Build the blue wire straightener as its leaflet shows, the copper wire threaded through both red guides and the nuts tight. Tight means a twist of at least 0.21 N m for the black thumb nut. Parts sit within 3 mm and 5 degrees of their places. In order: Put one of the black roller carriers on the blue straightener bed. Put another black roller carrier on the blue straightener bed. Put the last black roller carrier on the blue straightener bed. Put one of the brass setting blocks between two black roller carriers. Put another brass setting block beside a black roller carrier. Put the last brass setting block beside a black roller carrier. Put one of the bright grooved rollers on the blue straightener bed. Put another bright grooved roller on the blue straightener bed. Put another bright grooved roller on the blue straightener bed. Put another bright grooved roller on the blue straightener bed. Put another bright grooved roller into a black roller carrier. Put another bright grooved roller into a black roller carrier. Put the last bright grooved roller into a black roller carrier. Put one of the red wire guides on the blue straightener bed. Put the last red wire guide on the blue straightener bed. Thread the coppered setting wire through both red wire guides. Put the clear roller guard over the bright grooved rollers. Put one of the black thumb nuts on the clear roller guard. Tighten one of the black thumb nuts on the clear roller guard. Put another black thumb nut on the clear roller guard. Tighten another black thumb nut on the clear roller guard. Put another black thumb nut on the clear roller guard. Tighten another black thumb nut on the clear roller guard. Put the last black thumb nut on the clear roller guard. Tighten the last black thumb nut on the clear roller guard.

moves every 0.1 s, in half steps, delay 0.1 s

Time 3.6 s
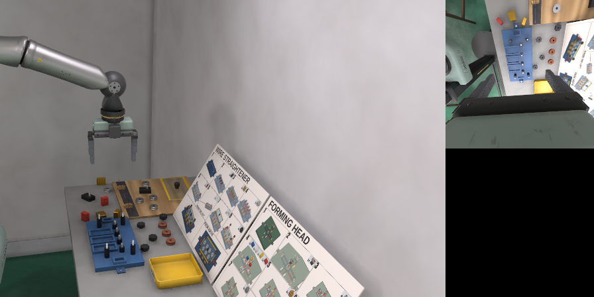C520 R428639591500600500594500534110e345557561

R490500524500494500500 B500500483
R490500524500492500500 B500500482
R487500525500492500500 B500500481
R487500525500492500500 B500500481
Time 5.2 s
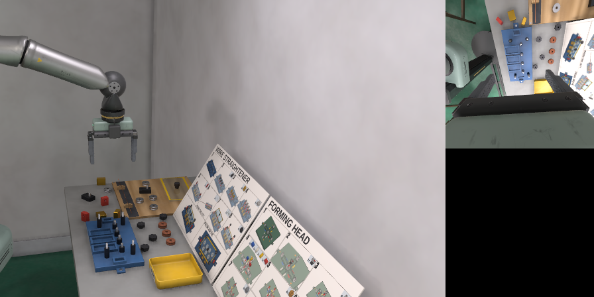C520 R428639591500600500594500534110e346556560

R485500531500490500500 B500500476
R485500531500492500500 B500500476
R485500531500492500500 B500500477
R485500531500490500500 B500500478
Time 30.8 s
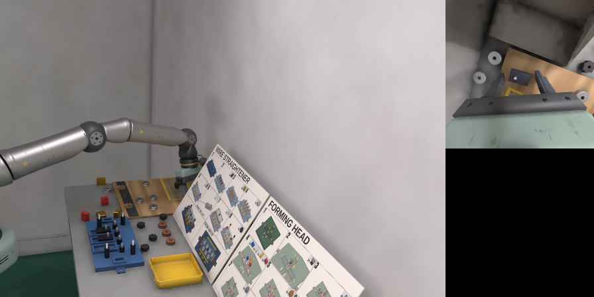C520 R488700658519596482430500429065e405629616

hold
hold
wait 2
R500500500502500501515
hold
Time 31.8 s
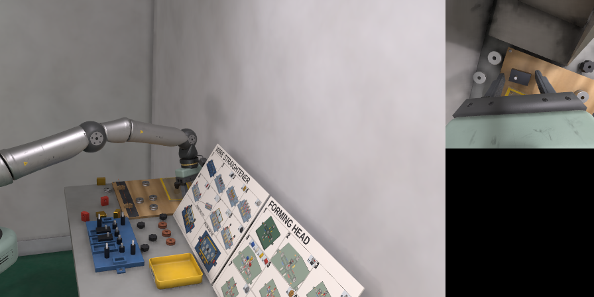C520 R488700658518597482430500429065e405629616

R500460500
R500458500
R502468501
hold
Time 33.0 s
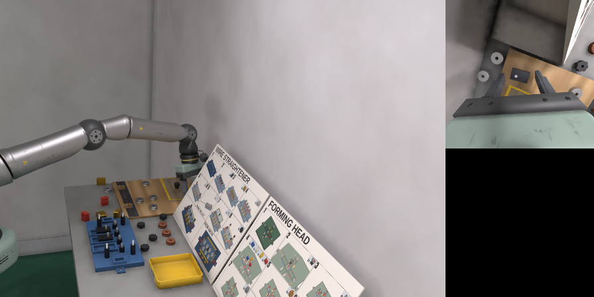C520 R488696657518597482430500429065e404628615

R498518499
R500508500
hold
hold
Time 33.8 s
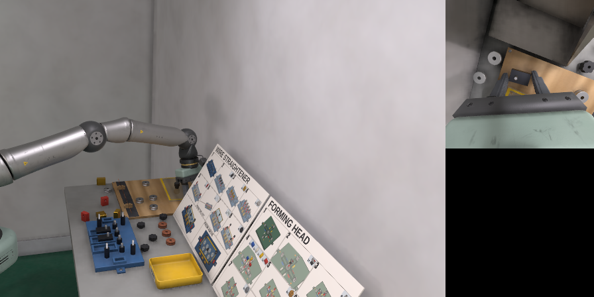C520 R488700657518597482430500429050e405629616

hold
hold
R500500500500500500515
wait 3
R500490500
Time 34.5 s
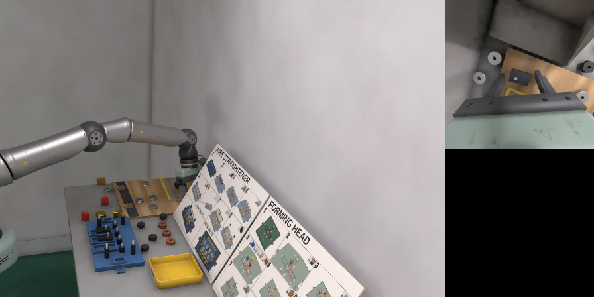C520 R488700657518597482430500429065e405629616

R500472500
R500460500
R498458499
R500468500
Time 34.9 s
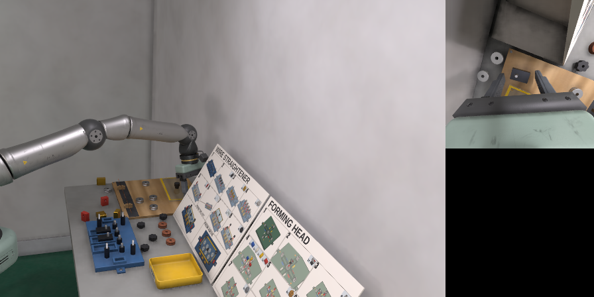C520 R488695657518597482430500429065e404627615

R500486500
hold
hold
hold
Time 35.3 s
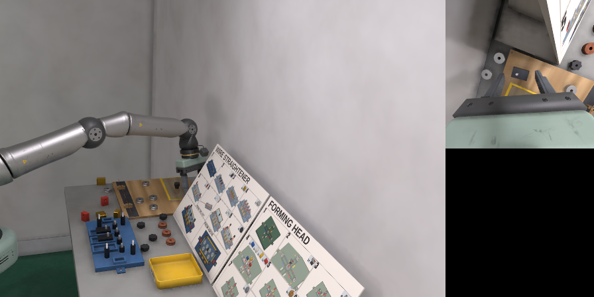C520 R488691657518597482430500429065e404626615

R500512500500498500500
R500526500
R500536500
R500536500
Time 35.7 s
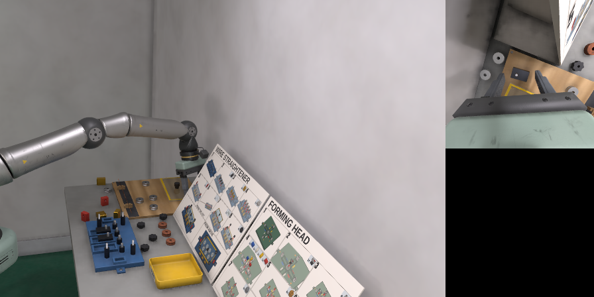C520 R488694657519597482430500428065e404626615

R500526500
R498518499
hold
R500502500
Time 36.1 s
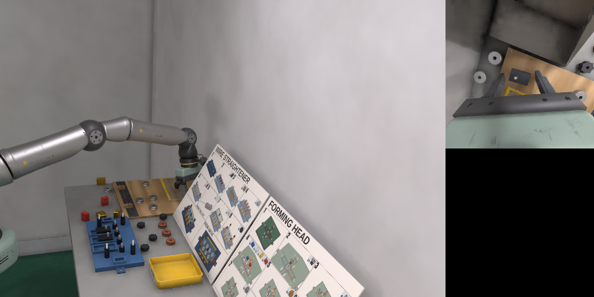C520 R488700657519597482430500428065e404628616

hold
R500500500500500500465
hold
hold
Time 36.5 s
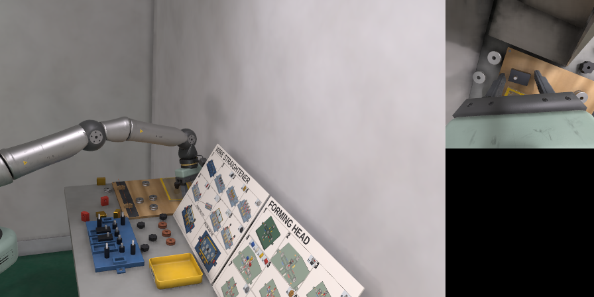C520 R488700657519597482430500428062e404628616

hold
hold
hold
R500500500500500500515
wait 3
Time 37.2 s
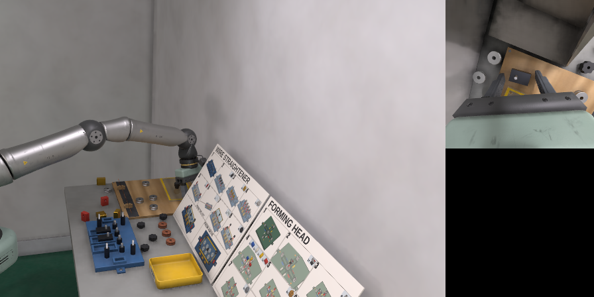C520 R488700657519597482430500428065e404628616

R500490500
R500472500
R500460500
R500458500
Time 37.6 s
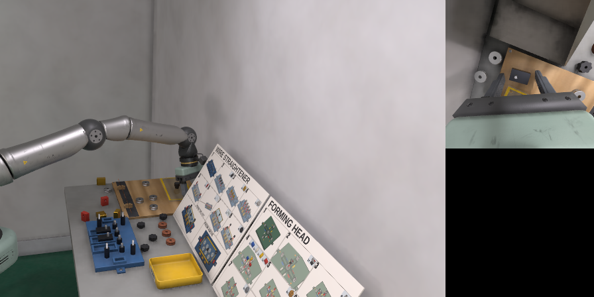C520 R488698657519597482431500428065e404627616

R500468500
hold
hold
hold
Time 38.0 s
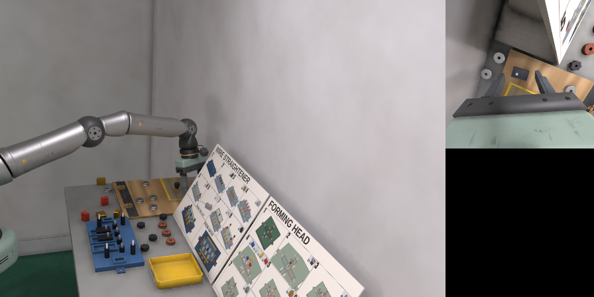C520 R488691657519597482430500428065e404625615

hold
R500512500
R501526498
R501536498
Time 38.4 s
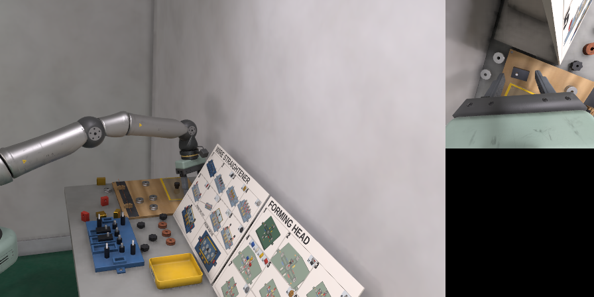C520 R488693657519597482430500428065e404625615

R500536500
R500528500
R500518500
hold
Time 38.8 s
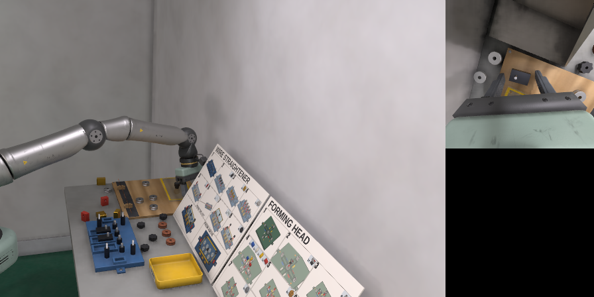C520 R488700657519597482430500428065e404628616

hold
R500500500500500500465
hold
hold
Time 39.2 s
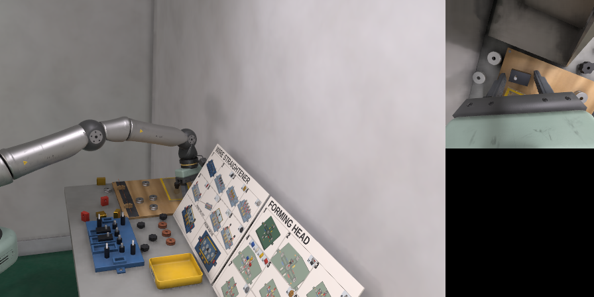C520 R488700657519597482430500428050e404628616

hold
hold
hold
R500500500500500500514
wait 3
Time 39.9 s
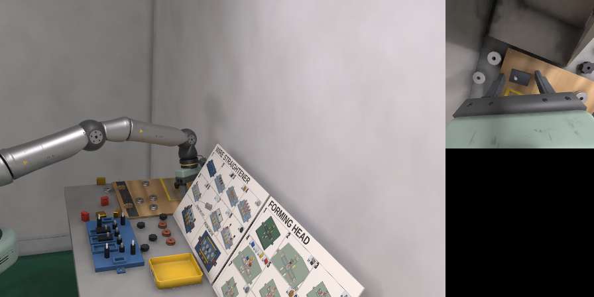C520 R488700657519597482430500428064e404628616

R499500502504506502500
R497500501508514506500
R498502499514520508500
R500502500516524509500
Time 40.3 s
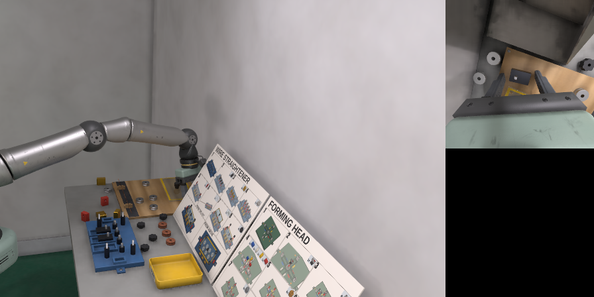C520 R488700657516597484427501432064e405629615

R499500502515524511500
R499502502513524510500
R498502499513524510500
R497502501512522512500
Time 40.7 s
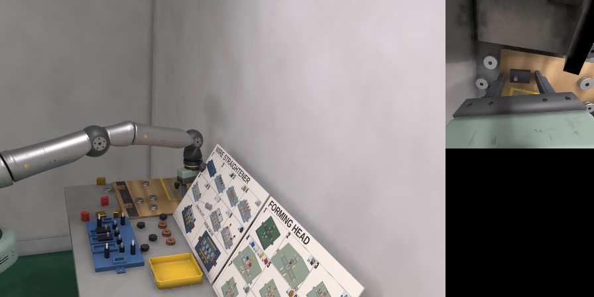C520 R487701657507600493415502447064e409632612

R499500502509518510500
hold
hold
hold
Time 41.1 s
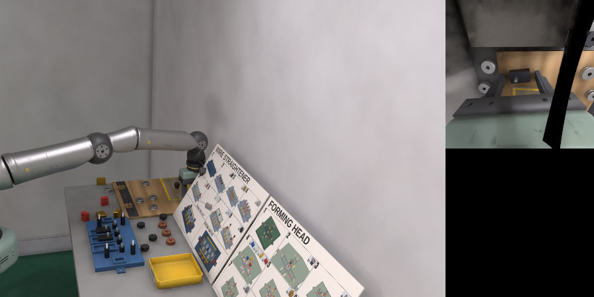C520 R487701658500600499409500458064e411636609

R500500500500500500466
hold
R500500500
hold
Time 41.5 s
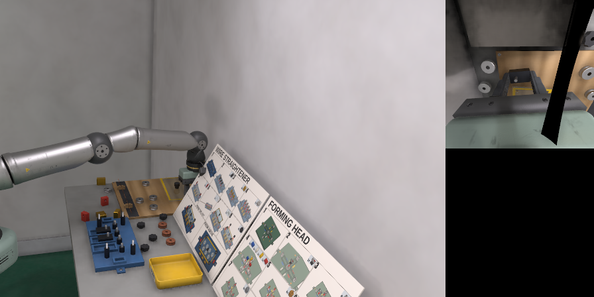C520 R487701658500600499409500458043e411636609

hold
hold
R498480499
R494458498
R479444493
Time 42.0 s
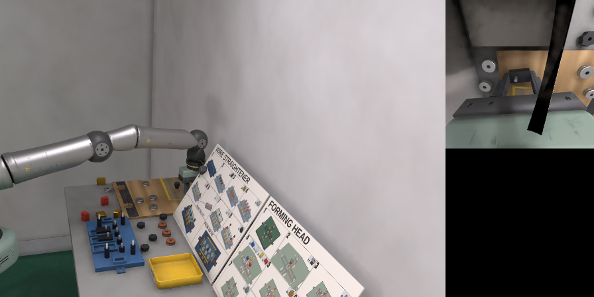C520 R487698658500600500409500458043e411635609

R460448486
R441462475500502500500e456370480
R429482468
R421494456
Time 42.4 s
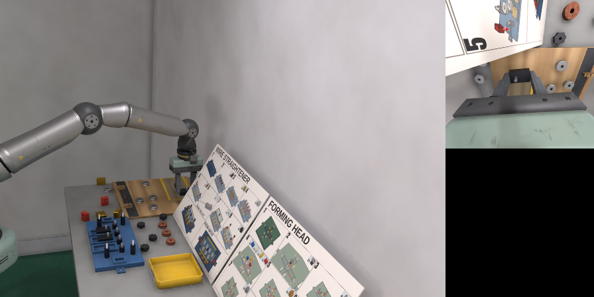C520 R477689653500600500409500459043e404612607

R414498436500502500500
R416498415
R428498398499502502500
R440500388
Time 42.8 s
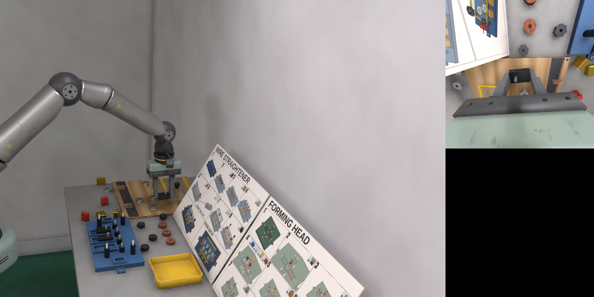C520 R459688638501600500409501460043e391588599

R446500384499504502500
R446500384
R446500384497502501500
R447500387497504501500e466460442
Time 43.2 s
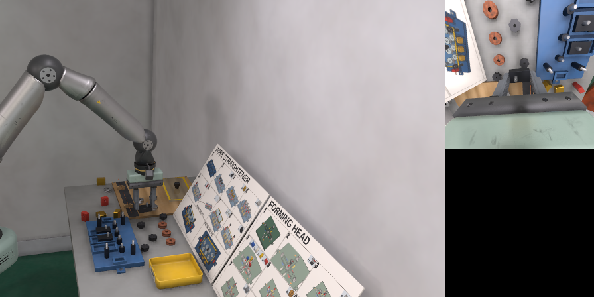C520 R447689612501600500408501462043e382574586

R447500387499504502500
R448498385499502502500
R449498388499502502500
R453504396499504502500
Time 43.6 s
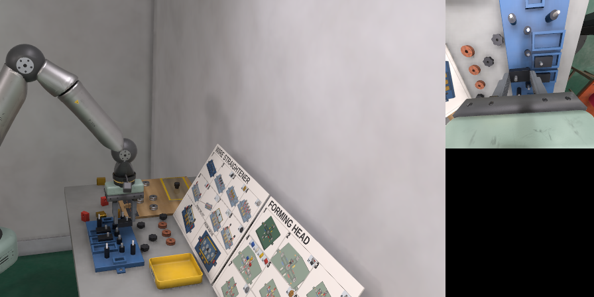C520 R435689587501600500407500464043e374566574

R461512417
R474522444
R487532469498502499500
R495530487
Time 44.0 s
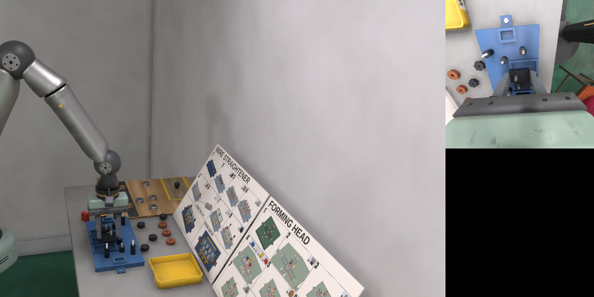C520 R427692571500600500406500465043e370563567

R497516497
hold
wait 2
R500500500
R501504498502500501500
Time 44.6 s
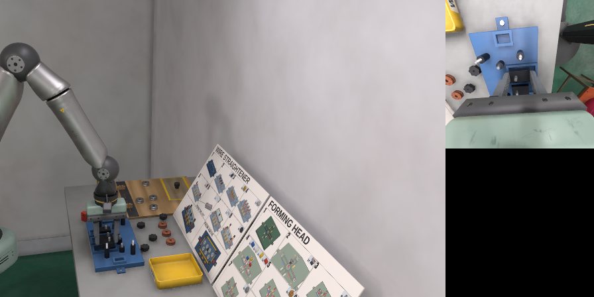C520 R427696570500600499406500466043e373564567

R501506498
R501508498
R500508500
R502508501
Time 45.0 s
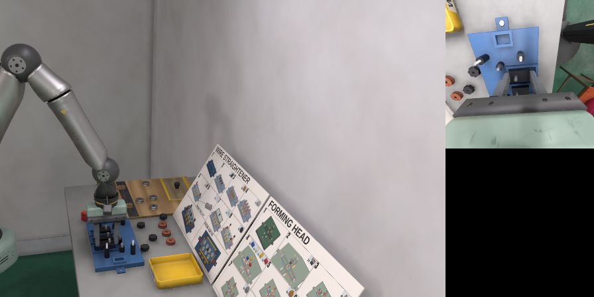C520 R427697569500600500406500466043e374565567

R504508500
R504508500
R500500500
hold
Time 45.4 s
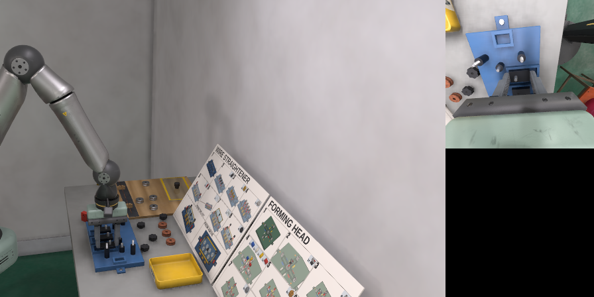C520 R427698570500600500406500466043e376566567

hold
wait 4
R502502501
R502504501502500501500
hold
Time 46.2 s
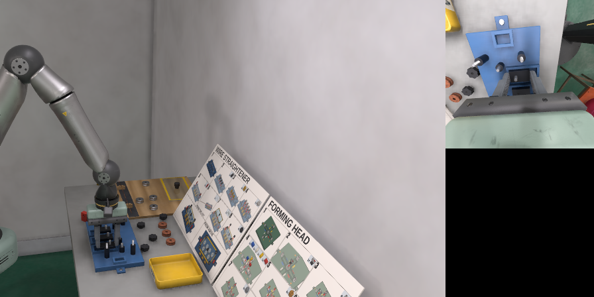C520 R427698570500600500406500466043e375566567

hold
R500500500
hold
hold
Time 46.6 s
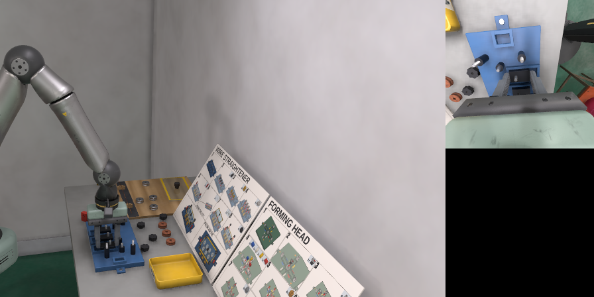C520 R427698570500600501406500466043e376566567

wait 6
R500500500500500500514
R500500500500500500509
hold
hold
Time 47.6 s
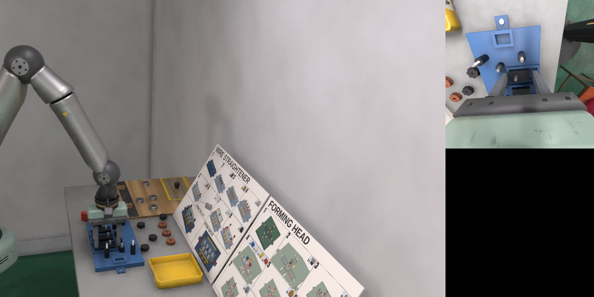C520 R427698570500600501406500466052e376566567

R500492500500502500500
R501476503500504500500
R500460511500508500495
R498454530500514500500
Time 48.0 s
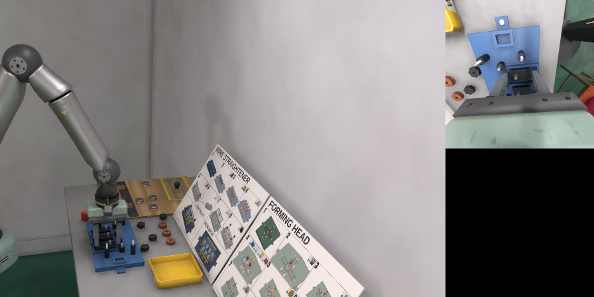C520 R427697570500600501406500467052e374565567

R496460557500518500496
R492476586499520502500
R492492607499522502495
R492500618498522499500
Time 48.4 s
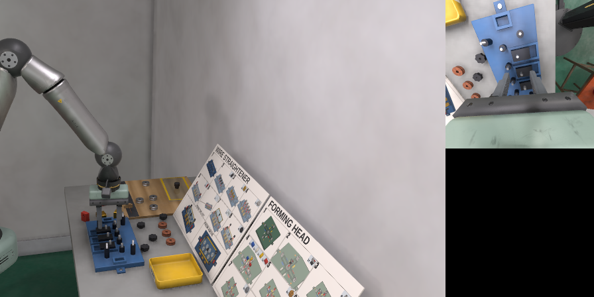C520 R427688582500600501402500480043e367562570

R489502621500522500496
R490500622500524500500
R492502612500522500496
R492506592500518500500
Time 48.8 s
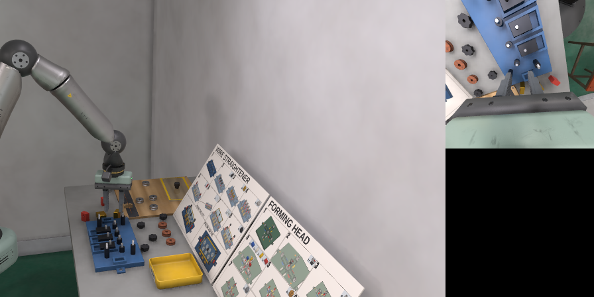C520 R425688605500600500400500495034e367565582

R495514563501516498500e509516530
R499526534501512498500
R501524513502508501500
R500512504
